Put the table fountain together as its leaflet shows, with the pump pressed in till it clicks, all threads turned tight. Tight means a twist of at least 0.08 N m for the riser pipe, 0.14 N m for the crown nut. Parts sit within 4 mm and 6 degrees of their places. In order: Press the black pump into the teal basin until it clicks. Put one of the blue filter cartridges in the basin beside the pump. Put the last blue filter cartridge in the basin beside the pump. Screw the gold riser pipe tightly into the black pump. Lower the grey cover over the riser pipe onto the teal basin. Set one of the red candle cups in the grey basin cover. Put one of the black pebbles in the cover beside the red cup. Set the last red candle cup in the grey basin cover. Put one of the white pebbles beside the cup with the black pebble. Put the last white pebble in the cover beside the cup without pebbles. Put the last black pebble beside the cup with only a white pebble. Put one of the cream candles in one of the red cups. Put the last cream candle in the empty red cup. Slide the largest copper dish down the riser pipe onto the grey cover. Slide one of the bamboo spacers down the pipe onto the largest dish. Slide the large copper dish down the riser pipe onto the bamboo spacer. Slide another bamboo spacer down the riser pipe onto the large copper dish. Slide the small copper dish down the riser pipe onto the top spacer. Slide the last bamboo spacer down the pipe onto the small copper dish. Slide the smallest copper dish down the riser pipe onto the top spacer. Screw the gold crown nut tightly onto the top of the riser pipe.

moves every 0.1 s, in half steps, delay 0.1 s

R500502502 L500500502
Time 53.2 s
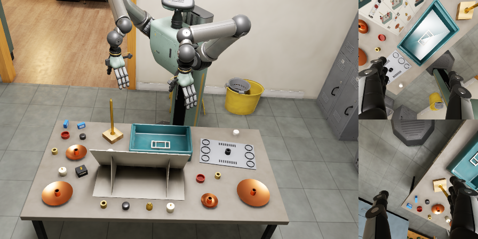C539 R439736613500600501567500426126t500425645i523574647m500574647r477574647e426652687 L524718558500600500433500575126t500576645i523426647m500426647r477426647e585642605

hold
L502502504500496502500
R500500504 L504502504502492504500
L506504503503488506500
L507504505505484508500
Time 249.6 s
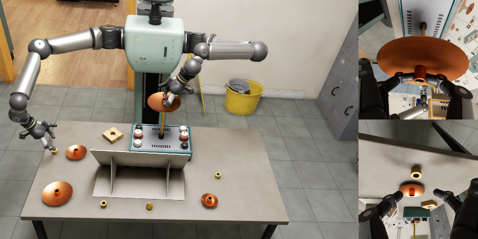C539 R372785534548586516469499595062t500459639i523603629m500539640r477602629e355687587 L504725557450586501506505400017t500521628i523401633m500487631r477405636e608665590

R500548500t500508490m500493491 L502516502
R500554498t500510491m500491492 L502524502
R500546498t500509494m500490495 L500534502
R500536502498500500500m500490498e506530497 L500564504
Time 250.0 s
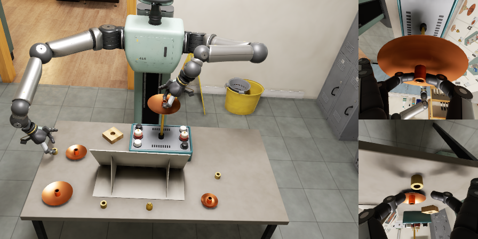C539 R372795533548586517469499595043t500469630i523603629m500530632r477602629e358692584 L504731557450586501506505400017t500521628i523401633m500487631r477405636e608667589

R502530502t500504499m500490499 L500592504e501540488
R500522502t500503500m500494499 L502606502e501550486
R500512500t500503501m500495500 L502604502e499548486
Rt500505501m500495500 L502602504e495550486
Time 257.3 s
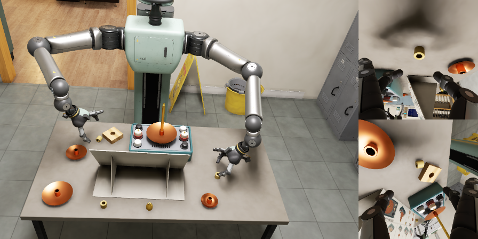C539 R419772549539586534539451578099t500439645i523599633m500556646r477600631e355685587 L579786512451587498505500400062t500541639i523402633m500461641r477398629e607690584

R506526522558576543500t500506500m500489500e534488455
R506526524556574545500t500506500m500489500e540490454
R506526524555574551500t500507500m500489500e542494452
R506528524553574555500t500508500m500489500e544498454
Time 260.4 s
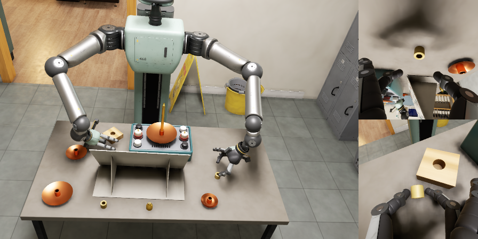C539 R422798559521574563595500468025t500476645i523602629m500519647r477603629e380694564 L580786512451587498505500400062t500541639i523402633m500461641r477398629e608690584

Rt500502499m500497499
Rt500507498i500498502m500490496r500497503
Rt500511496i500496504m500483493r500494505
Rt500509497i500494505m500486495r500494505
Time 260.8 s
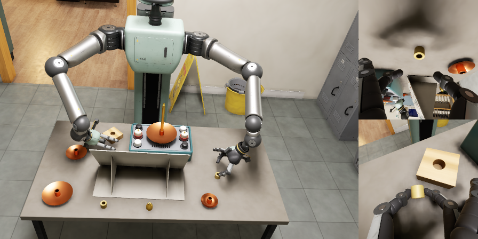C539 R422798559521574563595500468021t500478645i523601631m500517646r477601631e380694564 L580786512451587498505500400062t500541639i523402633m500461641r477398629e608690584

Rt500506498i500494505m500492497r500494505
Rt500507498i500494505m500490497r500494505
Rt500508497i500493505m500488496r500494505
Rt500509497i500493505m500486495r500494505
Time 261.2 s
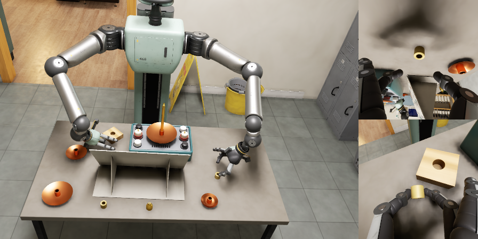C539 R422798559522575563595500468021t500478645i523594637m500517646r477598633e380694564 L580786512451587498505500400062t500541639i523402633m500461641r477398629e608690584

Rt500511497i500493504m500484494r500493505
Rt500512496i500493504m500482493r500492506
Ri500493504m500481492r500492506
R498500504i500493504r500493505
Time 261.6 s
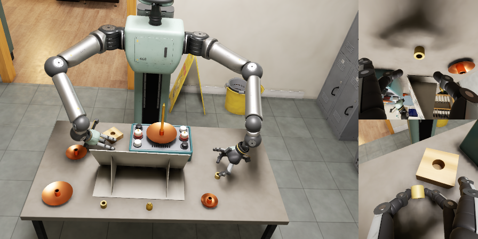C539 R422798559522575563595499468020t500479645i523585642m500517646r477596635e380694564 L580786512451587498505500400062t500541639i523402633m500461641r477398629e608690584

R498486504r500493505
R502468502502498500500
R516450501506488495500
R534438499509474487500t500508497i500498500m500487495e551456467
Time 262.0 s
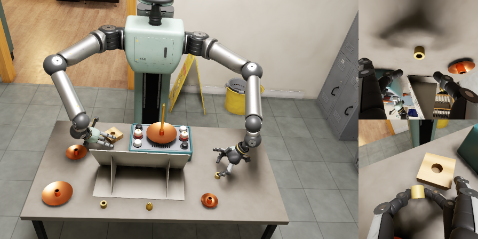C539 R423792559521573565596498471020t500479645i523580644m500517646r477587641e380691564 L579786512451587498505500400062t500541639i523402633m500461641r477398629e608690584

R558428499512458477500t500507497m500489496e594438453
R578422497513444467500t500505498i500498501m500491497e632432448
R590418496512432457500t500507498m500489496e653430454
R594416498509426447500t500509497m500487495e656428472
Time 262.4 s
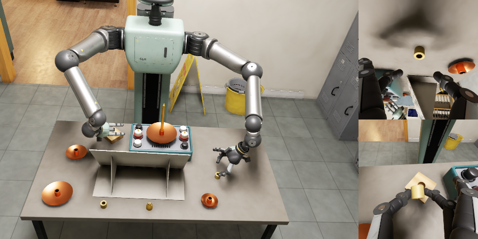C539 R438775559509564577597475509021t500478645i523578645m500517646r477587641e405676554 L580786512451587498505500400062t500541639i523402633m500461641r477398629e608690584

R594416500503424440500t500510497i500499500m500485495
R591416502496424432500t500511496m500483493
R587418502489426427500t500513496m500482493
R587418502483432421500
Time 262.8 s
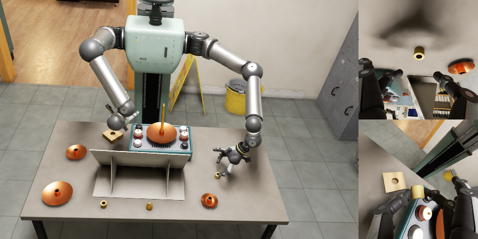C539 R461754558496566575546434560020t500479645i523577645m500517646r477587641e426659556 L580786512450587498505500400062t500541639i523402633m500461641r477398629e608690584

R587418502479440418500
R584416500472446414500t500512496
R584416500468456413500
R584416500466466413500
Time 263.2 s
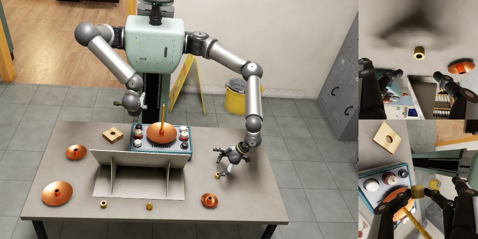C539 R478738558512577563484439578020t500479645i523577645m500517646r477587641e414647562 L580786512450587498505500400062t500541639i523402633m500461641r477398629e607690584

R584416500466474415500
R582420501467482421500
R580428499472492430500
R568446498477498444500
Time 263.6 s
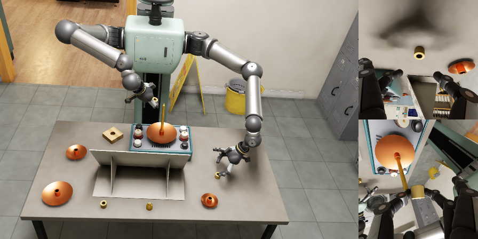C539 R497721557548573548447480582020t500479645i523577645m500517646r477587641e395652565 L580786512450587498505500400062t500541639i523402633m500461641r477398629e607690584

R542484500484500461500
R520516500492502475500
R506520499
R500510500500502496500t500508497m500487495
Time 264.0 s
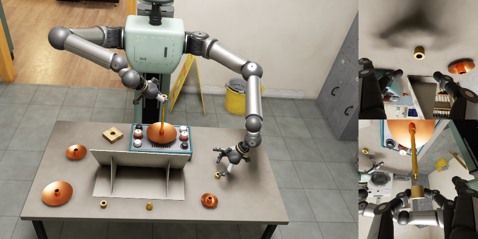C539 R503720557562566543444498583020t500479645i523577645m500517646r477587641e389659565 L580786512451587498505500400062t500541639i523402633m500461641r477398629e607690584

Rt500505499m500492498
Ri500501500
Ri500502499r500503498
Ri500502499m500491497
R496502502
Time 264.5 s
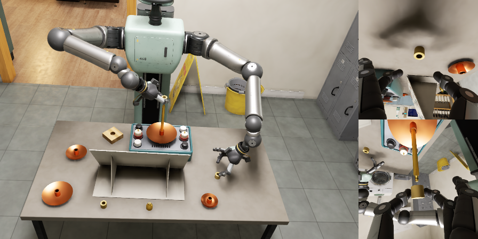C539 R503720557562566543445498583021t500478645i523579644m500518647r477588641e389659565 L580786512450587498505500400062t500541639i523402633m500461641r477398629e608690584

hold
L498500502
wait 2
R498502500
R498504500496500504500
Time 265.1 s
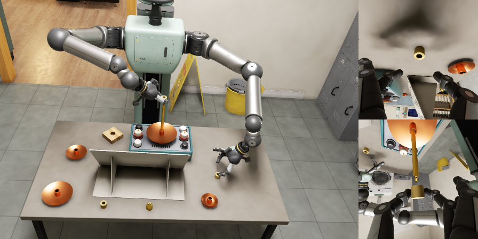C539 R503720557562566543445498583021t500478645i523579644m500518647r477588641e389659565 L579786512450587498505500400062t500541639i523402633m500461641r477398629e608690584

R498508502495500509500
R500512502
R500516502
R498518502
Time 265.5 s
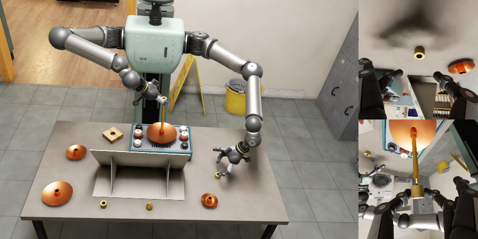C539 R503722556559569541445498583021t500478645i523579644m500518647r477588641e390658565 L580786512450587498505500400062t500541639i523402633m500461641r477398629e608690584

R498516502
R500510504
hold
hold
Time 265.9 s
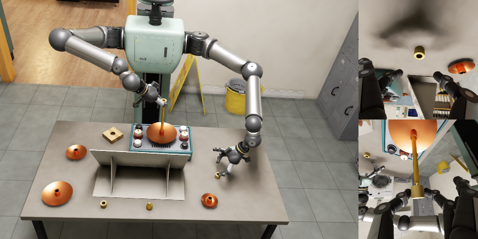C539 R503725557559569541445498583021t500478645i523579644m500518647r477588641e391659564 L579786512450587498505500400062t500541639i523402633m500461641r477398629e608690584

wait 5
R498508502
R498516502
R498524502
R500534502
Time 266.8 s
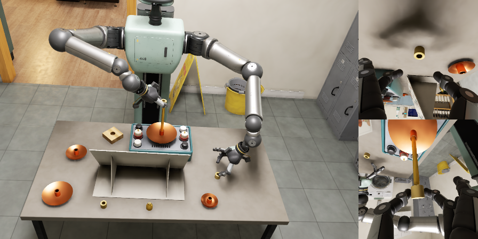C539 R503727557559569541445498583021t500478645i523579644m500517647r477588641e391660564 L580786512450587498505500400062t500541639i523402633m500461641r477398629e608690584

R500558502
R498580502
R498590502e513536483
R498588502e515534485
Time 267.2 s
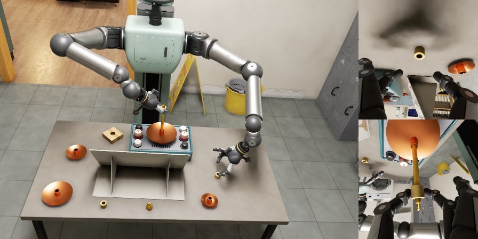C539 R503740557559569541444498583021t500478645i523579644m500517647r477588641e393667560 L580786512451587498505500400062t500541639i523402633m500461641r477398629e608690584

R498582502t500507497m500490496
R496580502t500506498i500499501m500492497r500501499
R498574502t500507497m500490496
R498568502t500509497m500488496
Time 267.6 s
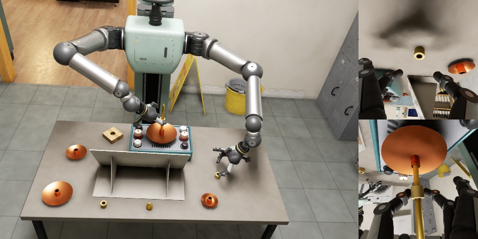C539 R503758557559569542444498583021t500478645i523579644m500517646r477587641e396676557 L580786512451587498505500400062t500541639i523402633m500461641r477398629e608690584

R498548500t500510497m500486495
R498530500t500511496i500499500m500485494
R496518502t500510497m500487495
R496510502t500508497i500499500m500488496
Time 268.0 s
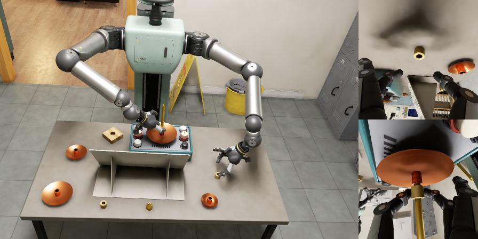C539 R503767557559569541445498583021t500478645i523578645m500517646r477585643e397680556 L580786512450587498505500400062t500541639i523402633m500461641r477398629e608690584

Rt500509497m500487495
Rt500511496m500485494
Rt500512496m500483493
Rt500513496m500482493
Rt500510497m500486495r500503498
Rt500503499m500495499r500501499
R496500500t500499500m500501500r500501500
hold
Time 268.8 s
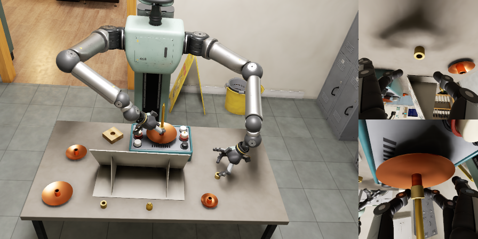C539 R503767557559569541445498583022t500478645i523577645m500517647r477583644e397680556 L580786512450587498505500400062t500541639i523402633m500461641r477398629e608690584

R494498499t500499500m500501500r500502499
R488488495
R483482491t500497500i500503499m500504500r500502499
R487486493t500493500i500511495m500509500r500507495
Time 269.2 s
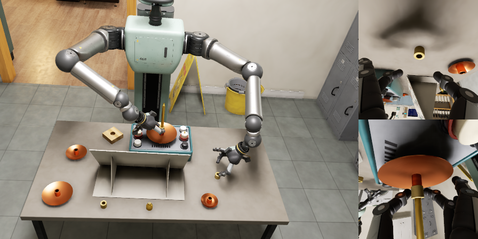C539 R501766556559569541445498583025t500476645i523577645m500519647r477585642e395679557 L579786512450587498505500400062t500541639i523402633m500461641r477398629e608690584

Rt500490500i500514492m500511500r500511493
Rt500489500i500516490m500512500r500507495
Rt500488500i500513491m500512500r500510492
Rt500488500i500511492m500512500r500508494
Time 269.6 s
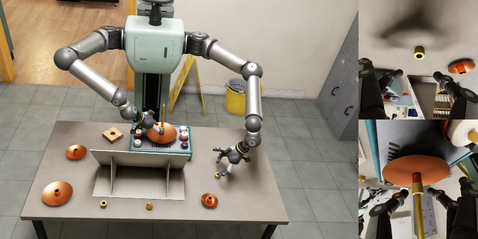C539 R500764555559569541445498583046t500467645i523593637m500531647r477593637e395678557 L580786512450587498505500400062t500541639i523402633m500461641r477398629e608690584

Rt500489500m500510500r500508493
Rt500493500i500504497
Rt500497500
Rt500498500m500503500
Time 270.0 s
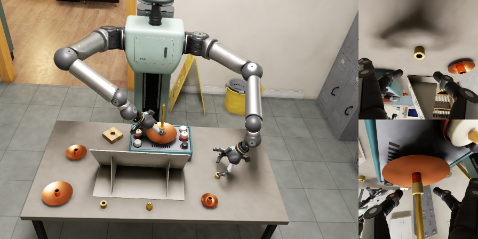C539 R500764555559569541445498583069t500456645i523601630m500542647r477602630e395678557 L580786512450587498505500400062t500541639i523402633m500461641r477398629e608690584

Rt500492502i500501499m500508502
Rt500484503i500502498m500519502
Rt500476501m500526500
Rt500478499m500523498
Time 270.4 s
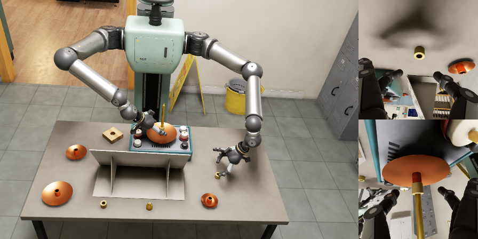C539 R500764555559569541445498583109t500438648i523601631m500564649r477602629e395678557 L580786512450587498505500400062t500541639i523402633m500461641r477398629e608690584

Rt500486498
Rt500490498
Rt500494498
hold
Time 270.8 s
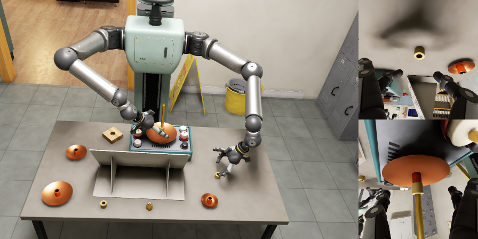C539 R500764555559569541445498583126t500426646i523601631m500573647r477602629e395678557 L580786512450587498505500400062t500541639i523402633m500461641r477398629e608690584

R492500499t500502499i500502498m500498499
R471500495500504502500t500505500m500494500
R443502487499510506500t500509500m500491500e464482519
R410506478499516510500t500510500m500490500
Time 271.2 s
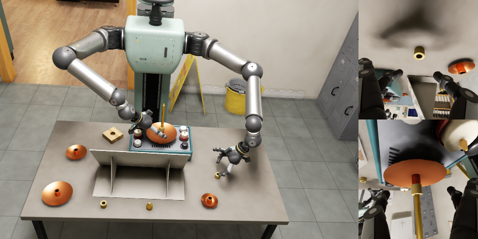C539 R494765554559571539448497585119t500431645i523600631m500567647r477602629e391676559 L580786512450587498505500400062t500541639i523402633m500461641r477398629e608690584

R387510472499522514500t500510500m500490500
R379514469499526516500t500508499m500490499
R377516469499528516500t500506500m500490500e426504551
R379516469499530516500t500506500m500489500e427508555
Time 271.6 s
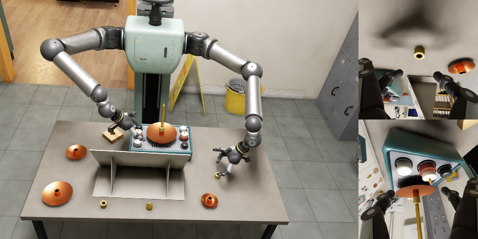C539 R469767547557577528465493593096t500441645i523600631m500554646r477602629e374675570 L579786512450587498505500400062t500541639i523402633m500461641r477398629e608690584

R380516465499532516500t500506500m500489499e431518556
R384518456499534516500t500508499m500488494e442518551
R387516446499538516500t500508500m500493496
R392516435497540514500t500509499m500496495
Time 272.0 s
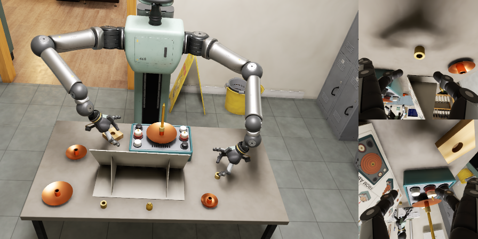C539 R441771535553584511495490599074t500449645i523600631m500540642r477602629e361678581 L579786512451587498505500400062t500541639i523402633m500461641r477398629e608690584

R401518431497538512500t500509497m500498496e478518524
R405518420497540510500t500509494m500498497e485520515
R414518411497540508500t500502498i500502498m500498499
R421516405495540507500t500503502i500501499m500492498r500498502
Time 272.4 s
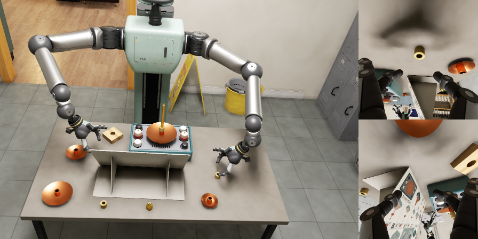C539 R421775516548588494525493597063t500457642i523600631m500538639r477602629e358681585 L579786512451587498505500400062t500541639i523402633m500461641r477398629e608690584

R431516398495540507500t500502497i500502498m500500499r500501500
R438514395494538505500t500504499m500498500r500500501
R442516391492536503500t500508497i500500499m500493499r500496503
R444516391492532501500t500501496i500503497m500503500r500500499
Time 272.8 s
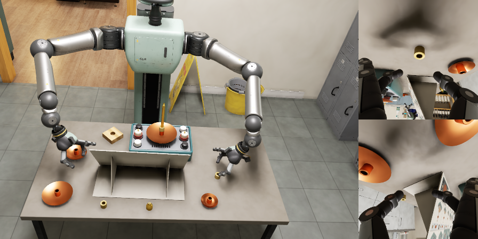C539 R408778496542588480548496588055t500461641i523599632m500534638r477601631e362685579 L579786512451587498505500400062t500541639i523402633m500461641r477398629e608690584

R446516390492530501500t500499497i500503498r500502498
R451516398494526499500i500505496m500506501
R460518415494522499500t500498499
R473522444496514500500
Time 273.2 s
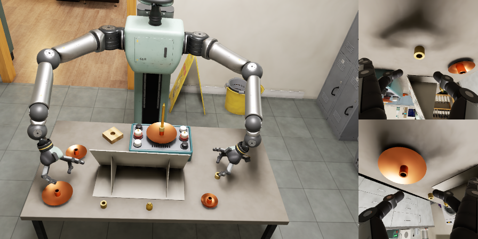C539 R397782474538587469564499577059t500461637i523602630m500538639r477603629e373691569 L579786512451587498505500400062t500541639i523402633m500461641r477398629e608690584

R486522473496506500500
R495512490i500501499
R500504498498502500500
hold
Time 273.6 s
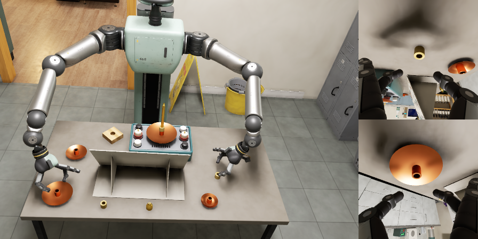C539 R395785470537587467567500575060t500460637i523601630m500538639r477603629e377694566 L579786512451587498505500400062t500541639i523402633m500461641r477398629e608690584

hold
hold
R498524504t500501498m500499498
R496548504t500505494m500496494
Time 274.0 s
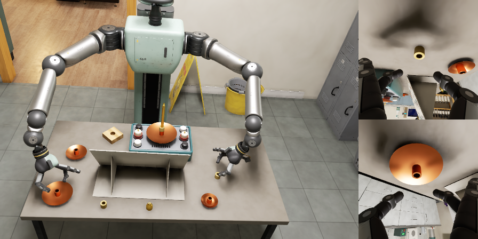C539 R395786470537587467567500574059t500461637i523601630m500537638r477603629e377695566 L579786512451587498505500400062t500541639i523402633m500461641r477398629e608690584

R496556504t500508492m500493492
R496546504t500510493m500491494
R498536504t500508496m500490497
R498528504m500490499
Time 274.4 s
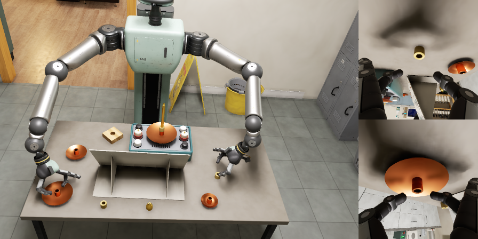C539 R394797470537587467567500575037t500471628i523601631m500526631r477603629e380701565 L579786512451587498505500400062t500541639i523402633m500461641r477398629e608690584

R500520502t500504500m500489500
R500514502t500503501m500489500
Rt500506501m500495500
Rt500509501
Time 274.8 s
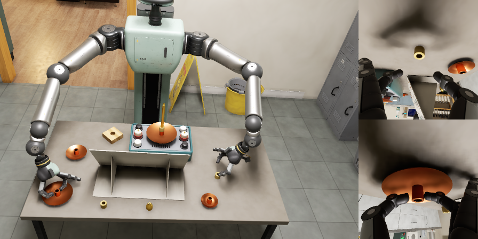C539 R394799471537587467567500575024t500475629i523601631m500517631r477603629e381704565 L579786512451587498505500400062t500541639i523402633m500461641r477398629e608690584

R500500502t500502500m500499499
Rt500500498i500500499m500494497r500498502
Rt500501497i500497502m500489494r500494505
Rt500505497i500494505m500486493r500494505
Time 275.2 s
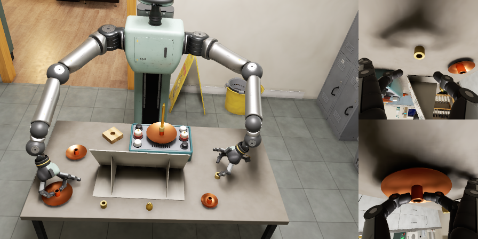C539 R394800471537587467567500574020t500477628i523598633m500514630r477601630e381704565 L579786512451587498505500400062t500541639i523402633m500461641r477398629e608690584

Rt500506497i500494505m500489495r500494505
Rt500509496i500495504m500487494r500494505
R500498500t500510496i500495504r500493505
R500482502t500511496i500495504m500486493r500493505
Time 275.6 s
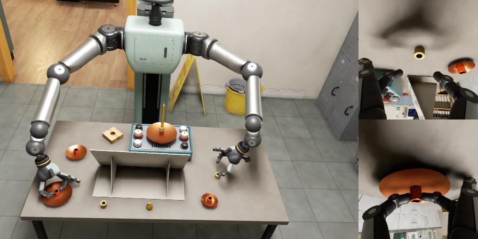C539 R394799471537587467567499575018t500477628i523594636m500513630r477593637e381704565 L579786512451587498505500400062t500541639i523402633m500461641r477398629e608690584

R500462504m500485493r500493504
R501436508i500497502m500485492r500493504e469448511
R502416518500498500500r500493504
R505398532500496500500t500509496r500493504
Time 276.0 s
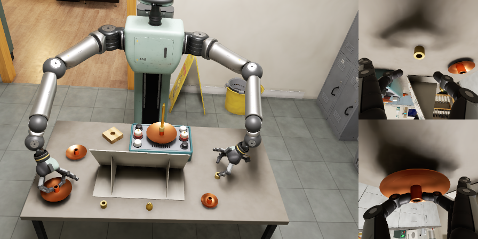C539 R395787472537587467566500575017t500478629i523588641m500513631r477585642e374694568 L579786512450587498505500400062t500541639i523402633m500461641r477398629e608690584

R510388543500496500500i500501499m500486493r500494503
R515388555502496500500t500508496
R522390564502494500500m500487493
R534396567500494500500m500488493r500498501
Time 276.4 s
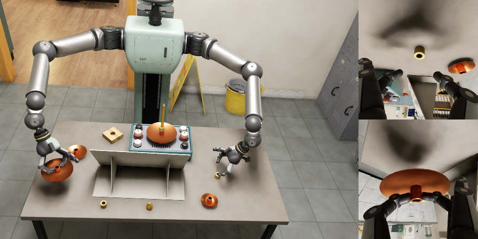C539 R399760485538587468564501577017t500478629i523585643m500513631r477579645e362680579 L579786512450587498505501400062t500541639i523402633m500461641r477398629e608690584

R548400568500494500500t500507497m500488494
R562410567502492500500m500489494
R574416568502492498500e487464529
R586430567502494498500
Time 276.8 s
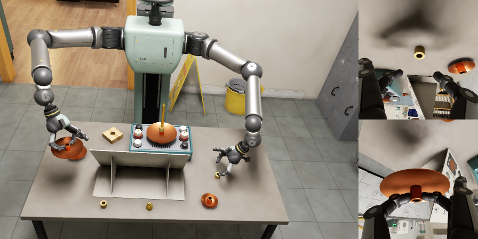C539 R410743497540587469560501580018t500478629i523584643m500513631r477578645e356673589 L579786512450587498505501400062t500541639i523402633m500461641r477398629e608690584

R596442568502494500500
R603454569502492500500
R602462567502492500500
R606468567500492498500
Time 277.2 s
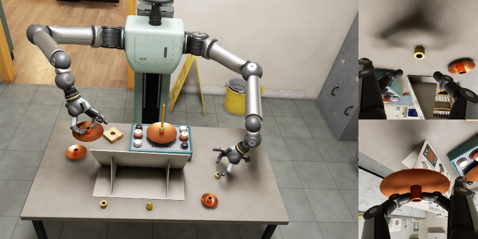C539 R432732511541587472557500582018t500478629i523584643m500513631r477578645e356668590 L579786512451587498505500400062t500541639i523402633m500461641r477398629e608690584

R608472567500492498500e524472480
R608476567502492500500
R611476568502494500500
R608480567500494500500
